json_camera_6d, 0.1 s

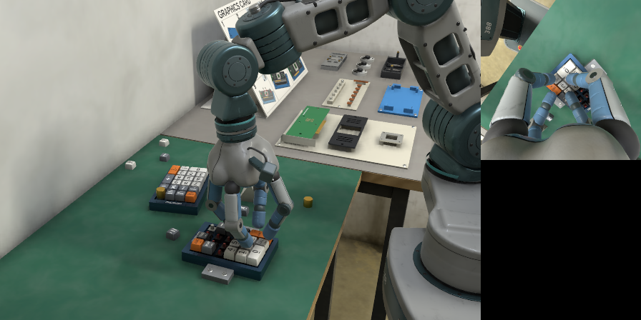R 18 108 828, 14 91 40, -92 -3 39, 33, tips 0 -27 157, 26 0 158, 0 25 157, -26 0 157. Base. Camera 530, 1 -89 -46
{"arm": {"position": [0.018, 0.108, 0.828], "rotation": [-0.366, 0.421, -0.830, -0.920, -0.026, 0.392], "gripper": 0.033, "thumb": [0.000, -0.027, 0.157], "index": [0.026, 0.000, 0.158], "middle": [0.000, 0.025, 0.157], "ring": [-0.026, 0.000, 0.157]}, "base": [0.000, 0.000, 0.000]}

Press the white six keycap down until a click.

{"arm": {"position": [0.016, 0.118, 0.835], "rotation": [-0.365, 0.422, -0.830, -0.920, -0.023, 0.392], "gripper": 0.034, "thumb": [0.000, -0.027, 0.157], "index": [0.026, 0.000, 0.158], "middle": [0.000, 0.027, 0.158], "ring": [-0.026, 0.000, 0.157]}, "base": [0.000, 0.000, 0.000]}
